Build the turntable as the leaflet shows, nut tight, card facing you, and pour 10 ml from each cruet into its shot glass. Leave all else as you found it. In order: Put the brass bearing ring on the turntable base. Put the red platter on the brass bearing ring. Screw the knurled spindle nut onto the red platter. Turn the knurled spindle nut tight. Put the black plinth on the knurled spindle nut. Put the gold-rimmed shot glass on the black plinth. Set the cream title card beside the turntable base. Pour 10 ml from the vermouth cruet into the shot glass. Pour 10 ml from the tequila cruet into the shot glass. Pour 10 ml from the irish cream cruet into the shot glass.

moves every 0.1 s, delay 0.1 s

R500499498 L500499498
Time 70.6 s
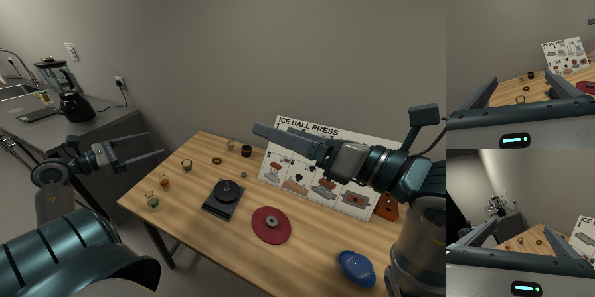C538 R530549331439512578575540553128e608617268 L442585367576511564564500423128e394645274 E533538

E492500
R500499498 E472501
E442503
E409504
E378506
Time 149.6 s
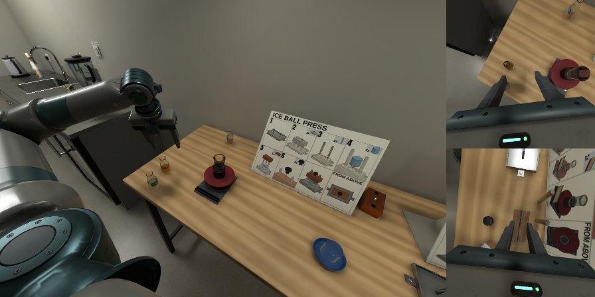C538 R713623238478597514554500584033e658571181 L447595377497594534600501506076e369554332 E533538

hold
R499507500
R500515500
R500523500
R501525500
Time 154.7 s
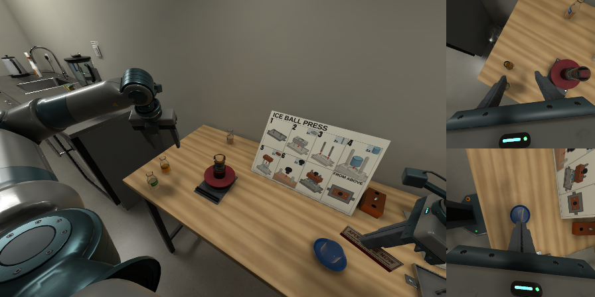C538 R583606295485597521581499559002e653575232 L447595377497594534600501506076e369554331 E533538

R460495516e486482543
R476496509501502501500e491484524
hold
L501498498
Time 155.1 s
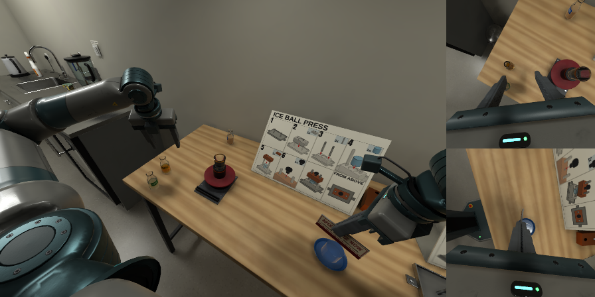C538 R573605299486597521582500557002e650570243 L447595376498594534600500506076e370553331 E533538

hold
R500499499500500500500
R500499499
B500503502
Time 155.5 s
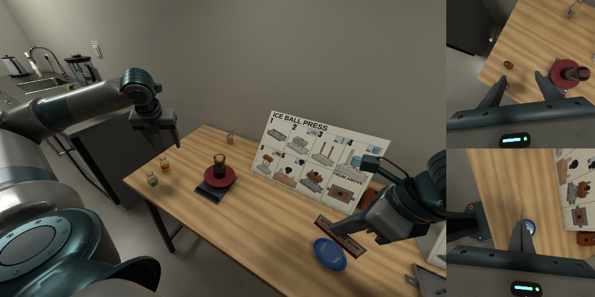C538 R572605299485597522582500557002e650570243 L447595377498594534600500506076e369554331 E533538

B502511510
B504524522
B506537533
B506549542
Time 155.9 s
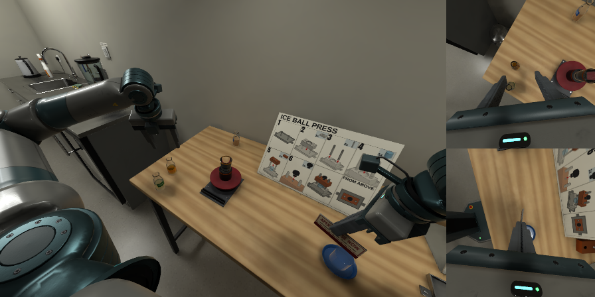C538 R572605300485596522582500557002e648570244 L446595377497594535600501506076e367554333 E533538

B507557550
B508563556
B508565558
B507564558
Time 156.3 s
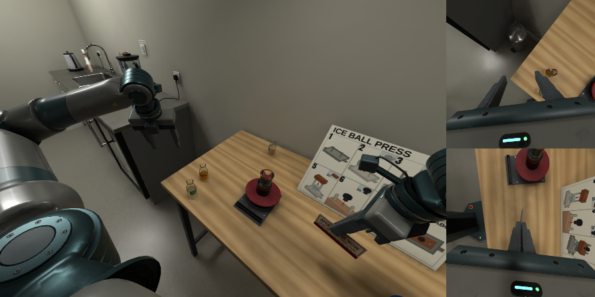C538 R572605299485597521582500557002e650570243 L447595376498594534600500506076e369553331 E533538

B507561555
B507555550
B506547542
B505536532
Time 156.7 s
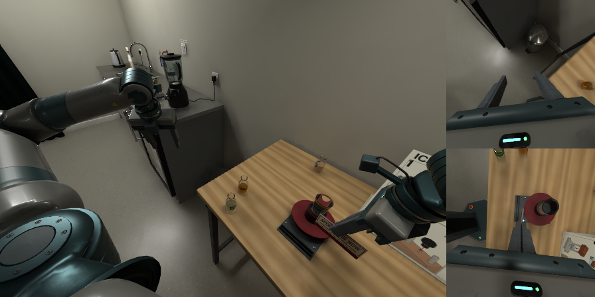C538 R573605299486597521582500557002e651570242 L447596376498594534600500506076e370553330 E533538

B504523521
hold
hold
hold
